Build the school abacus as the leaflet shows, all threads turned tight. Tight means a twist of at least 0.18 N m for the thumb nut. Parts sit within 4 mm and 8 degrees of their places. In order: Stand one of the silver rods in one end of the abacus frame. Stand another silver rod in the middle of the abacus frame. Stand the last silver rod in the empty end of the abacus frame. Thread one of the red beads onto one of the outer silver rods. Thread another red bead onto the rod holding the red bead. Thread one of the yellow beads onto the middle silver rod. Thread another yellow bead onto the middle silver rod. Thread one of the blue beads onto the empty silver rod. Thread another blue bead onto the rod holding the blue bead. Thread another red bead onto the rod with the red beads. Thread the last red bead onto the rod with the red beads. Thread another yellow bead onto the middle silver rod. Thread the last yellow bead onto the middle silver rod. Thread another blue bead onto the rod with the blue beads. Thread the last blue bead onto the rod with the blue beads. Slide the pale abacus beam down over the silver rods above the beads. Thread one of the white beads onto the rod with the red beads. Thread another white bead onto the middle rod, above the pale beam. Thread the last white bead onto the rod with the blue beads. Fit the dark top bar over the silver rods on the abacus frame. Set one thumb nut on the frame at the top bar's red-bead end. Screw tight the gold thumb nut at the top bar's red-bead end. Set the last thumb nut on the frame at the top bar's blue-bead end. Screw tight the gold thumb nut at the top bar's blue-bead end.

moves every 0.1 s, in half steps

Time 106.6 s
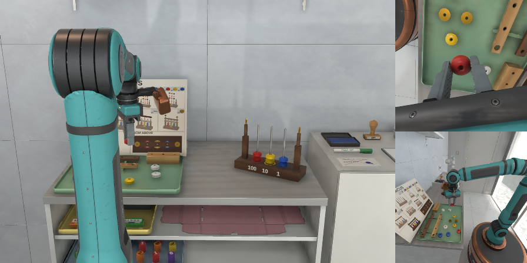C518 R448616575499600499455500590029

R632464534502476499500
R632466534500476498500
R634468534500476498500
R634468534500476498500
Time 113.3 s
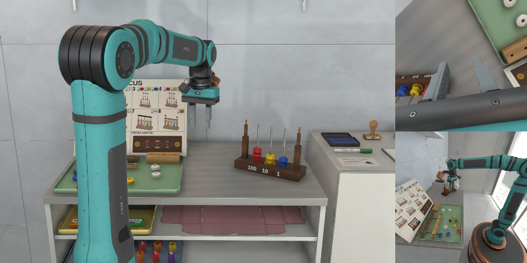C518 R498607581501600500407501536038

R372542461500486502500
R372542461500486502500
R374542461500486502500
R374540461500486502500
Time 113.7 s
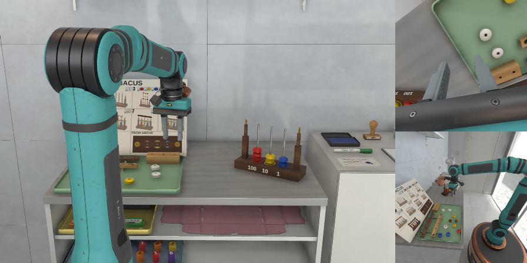C518 R477615575501600500404501528038

R374540461500486502500
R371540463500484502500
R371540463501484502500
R371540463501484502500
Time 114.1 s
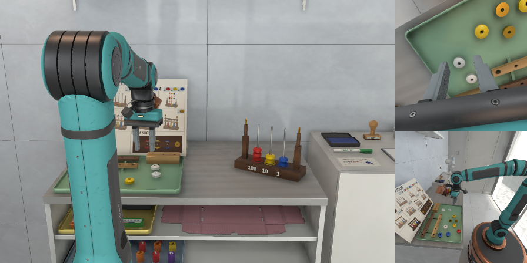C518 R455622568501600500402501519038

R371540463501484502500
R371540463500482502500
R371540463500482502500
R373542463500482502500
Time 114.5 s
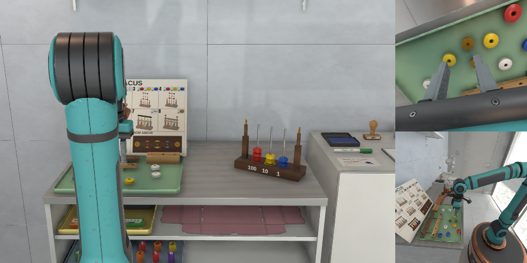C518 R433629562501600500400501509038

R375544464500484502500
R383546466500488502500
R406544473500492502500
R435540480
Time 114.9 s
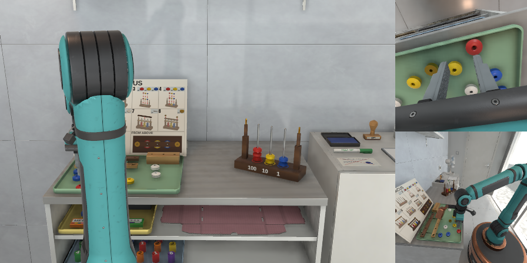C518 R413637556501600500400501501038

R464526489
hold
hold
hold
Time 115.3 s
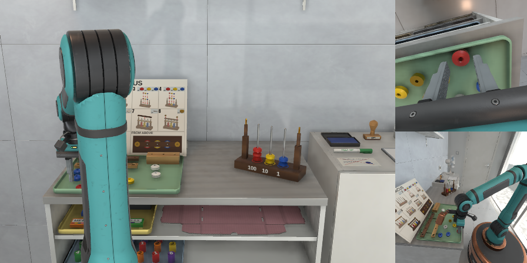C518 R409641555500600500400500500038

R500498498
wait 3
R504498499
hold
hold
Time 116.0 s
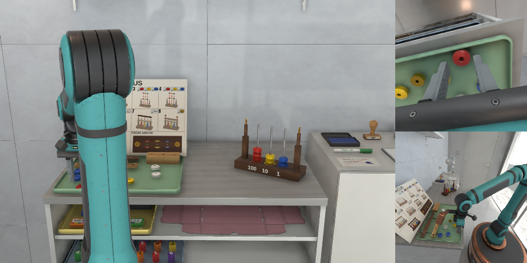C518 R409641555500600500400500500038

hold
hold
R500508498
R500520498
R499528498
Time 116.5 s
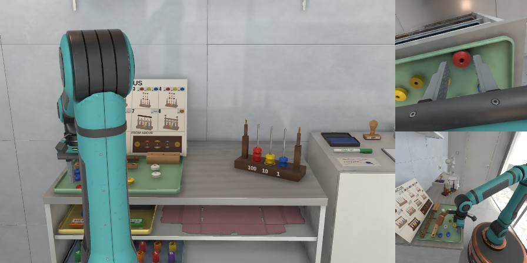C518 R409643555500600500400500500038

R500530498
R500526498
R500518498
R500510498
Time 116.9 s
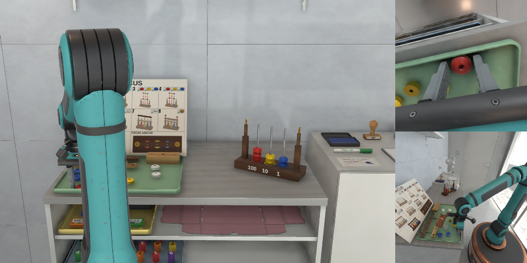C518 R409648555500600500400500500038

hold
hold
R500498498500500500462
hold
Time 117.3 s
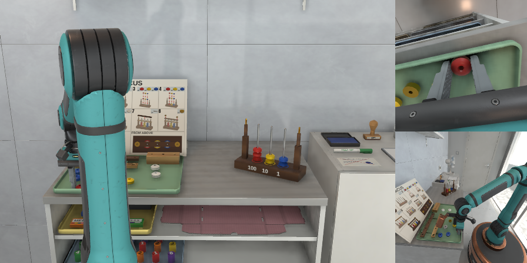C518 R409648555500600500400500500028

hold
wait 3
R502476499
R510454500
R533426508502502500500
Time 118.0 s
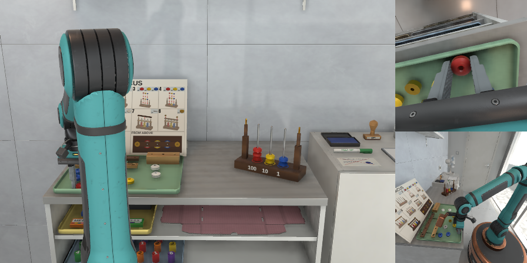C518 R409645555500600499400500500028

R557412518502506500500
R584412526500510500500
R601420533500512498500
R613430535500514498500
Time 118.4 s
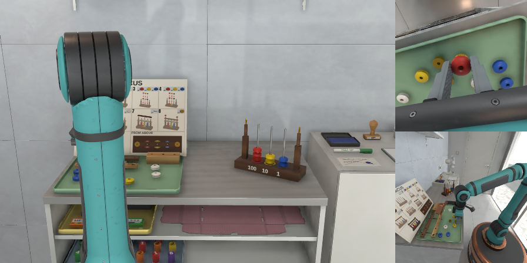C518 R421631559499600500400499505028

R619436537500514498500
R623442538500514498500
R624448538500514498500
R626452541500514498500
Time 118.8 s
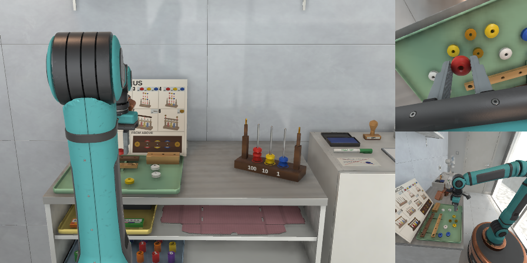C518 R441621566499600500401499513028

R628456541500516498500
R630458542500516498500
R630460542500516498500
R630464542500514498500
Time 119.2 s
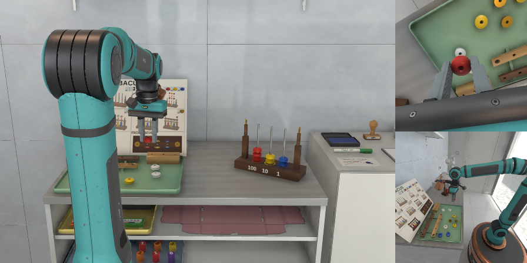C518 R463614573499600500403499522028

R630466540499514498500
R630468540499514498500
R630468542500514498500
R630470542500516498500
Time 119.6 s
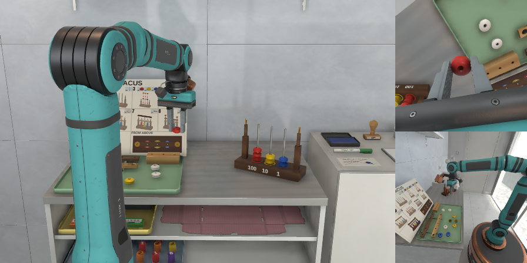C518 R485608581499600500405499530028

R632470542500516498500
R632472542500514498500
R632474542500514498500
R632476542500514498500
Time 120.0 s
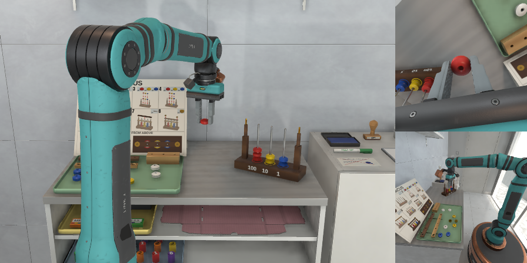C518 R507604588499600500408499539028

R631478544500516498500
R631478544499514498500
R630480542499514498500
R628484541500512498500
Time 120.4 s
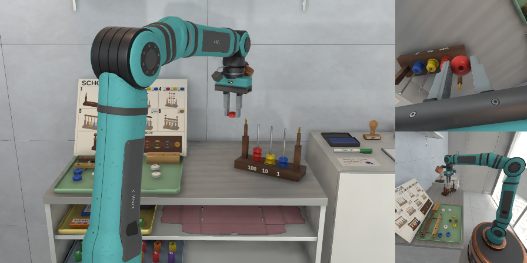C518 R530600596500600500412500547028

R621488537500510500500
R597494532
R571500523
R538500511
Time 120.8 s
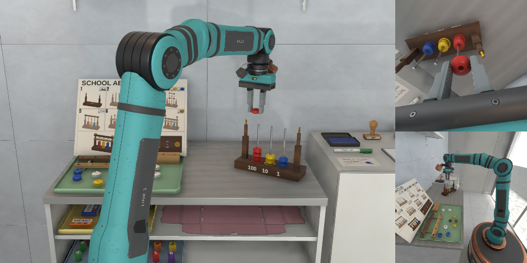C518 R548599602499600500414500551028

R516498504500500498500
hold
hold
R498498500
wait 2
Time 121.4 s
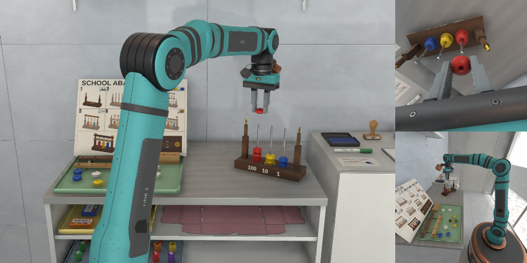C518 R550599602500600500414500551028

hold
R496496499
R494496499
hold
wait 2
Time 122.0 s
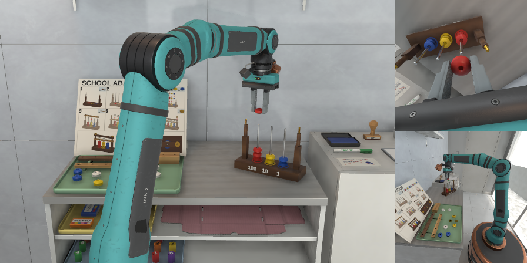C518 R550599602500600500414500551028

R498516500
R498534500
R498546500
R498546500
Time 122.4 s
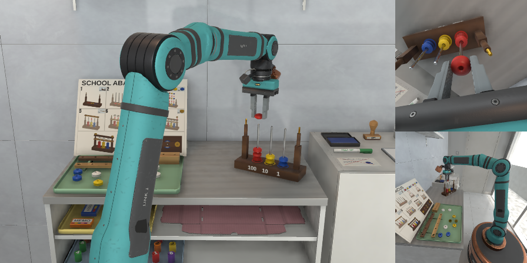C518 R550605603500600500414500551028

R497542497
R496540499
R497546497
R498554500
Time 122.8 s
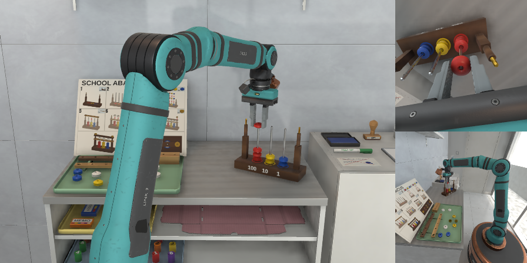C518 R550613603500600500414500551028

R498562500
R498564500
R499552498
R499538498500500500510
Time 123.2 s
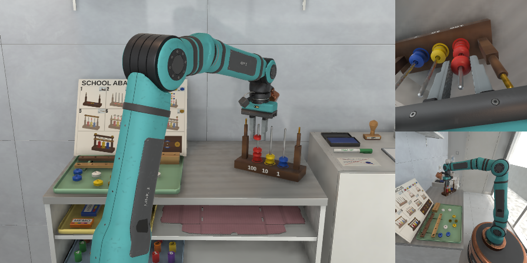C518 R550623603500600500414500551029

R499518498
R498508500
hold
hold
hold
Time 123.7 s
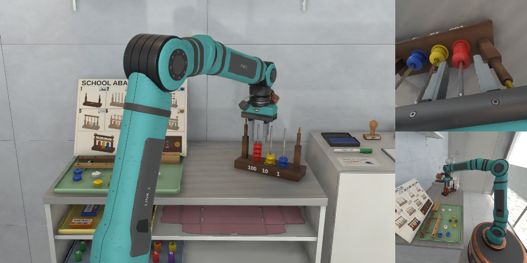C518 R550626603500600500414500551038

R499476498
R499452498
R499420498
R496404493
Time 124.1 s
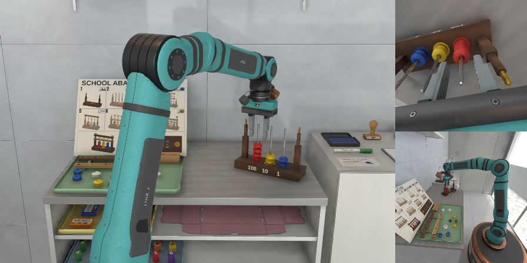C518 R550619602500600500414500551038

R490406481
R477418466
R453442449
R424464439
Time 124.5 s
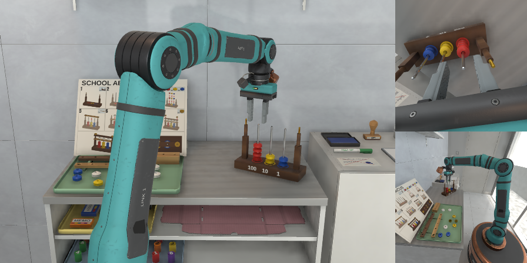C518 R547605598500600500414500551038

R400486437
R385502441
R379514448
R376522452
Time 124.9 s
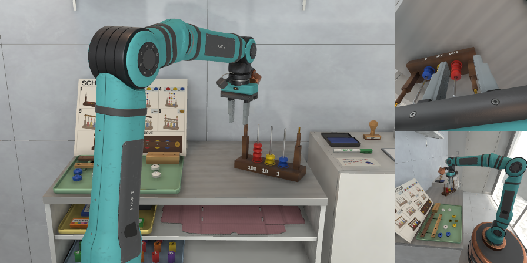C518 R529605588500600500414500551038

R377528456
R376532460
R376534462
R375536464
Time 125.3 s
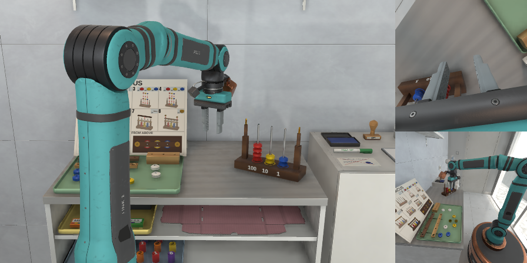C518 R508610581500600500414501551038

R375538466502498500500
R376540470
R378542470
R377544472
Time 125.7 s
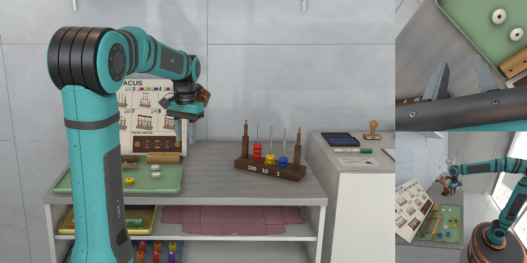C518 R487617576501600500413501550038

R379548473500500502500
R379550475
R380552477
R381554480
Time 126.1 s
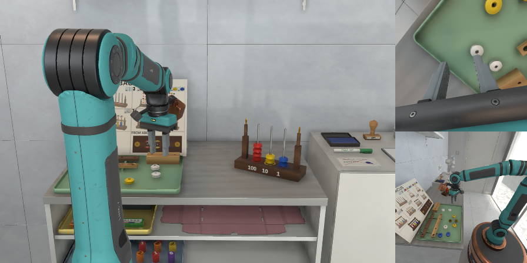C518 R466626571501600500413501550038

R385560481
R396562481
R419558485
R445550491
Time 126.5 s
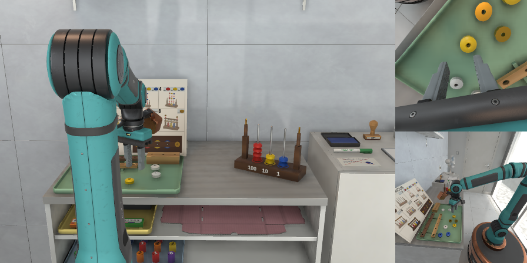C518 R448637568501600500413501550038

R472532495
hold
hold
hold
hold
